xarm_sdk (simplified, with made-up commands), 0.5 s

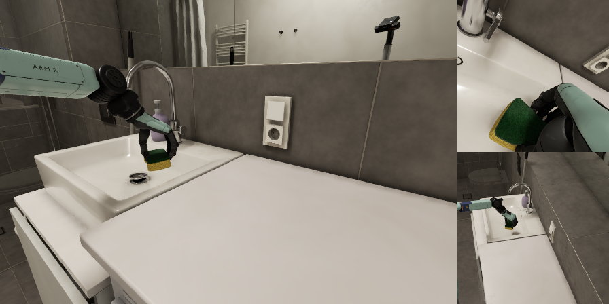R 567 354 945, 0 0 -100, 95 -31 0, 43, tips 17 14 125, 21 74 126, 4 71 126, -13 68 122, -27 68 109. Camera 187 -201 1171, 75 58 -32, 61 -79 0
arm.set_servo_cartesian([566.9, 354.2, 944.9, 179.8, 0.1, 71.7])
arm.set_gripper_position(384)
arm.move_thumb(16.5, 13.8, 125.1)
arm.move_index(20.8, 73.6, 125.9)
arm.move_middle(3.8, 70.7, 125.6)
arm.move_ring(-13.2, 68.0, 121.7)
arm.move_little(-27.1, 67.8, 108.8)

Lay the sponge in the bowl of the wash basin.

arm.set_servo_cartesian([542.7, 375.7, 860.8, 179.8, 0.1, 74.7])
arm.set_gripper_position(249)
arm.move_thumb(14.8, 22.2, 123.7)
arm.move_index(20.9, 71.4, 125.6)
arm.move_middle(3.9, 68.8, 125.1)
arm.move_ring(-12.7, 66.2, 121.3)
arm.move_little(-27.0, 67.6, 108.8)
